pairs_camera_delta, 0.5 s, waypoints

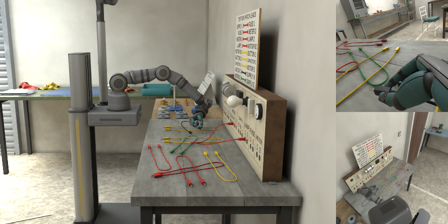R 170 82 1848, 25 68 -68, -96 6 -29, 0, tips 13 29 104, 13 48 105, 4 34 54. Base. Camera 499, 0 -98 -21

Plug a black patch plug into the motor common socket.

position x=+34 y=-58 z=-70 rotation rx=-0.5 ry=-35.2 rz=-7.9 thumb thumb_x=+1 thumb_y=+12 thumb_z=-4 index index_x=+2 index_y=-11 index_z=-4 middle middle_x=+0 middle_y=+0 middle_z=+0 | base forward=+0 left=+1 turn_left=+0.0
